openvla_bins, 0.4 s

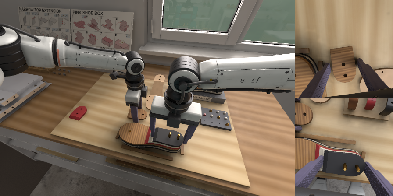R 77 136 443, 0 72 70, 97 18 -18, 105. L -46 71 582, 0 71 70, 16 -69 70, 70. Base. Camera 480, 0 -71 -70

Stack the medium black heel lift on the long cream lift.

128 128 128 128 128 128 228 128 128 128 128 129 128 60 128 128 128
